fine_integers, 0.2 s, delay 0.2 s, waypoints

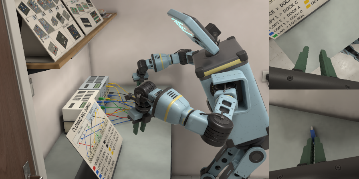R 557 -615 37, 22 -45 -86, -90 -43 0, 5. L 437 407 223, 19 -22 -96, -75 -66 0, 26. Base. Camera 279 1609 900, 13 -92 -37, -99 -12 -5
55723,-61508,3651,23640,-14866,6382,456,43684,40734,22277,27293,-12326,3986,2583,0,0,0

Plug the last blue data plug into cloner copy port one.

55950,-62057,2213,23577,-14918,6398,2100,43715,40670,22276,27292,-12325,3989,2583,-19,4,-5
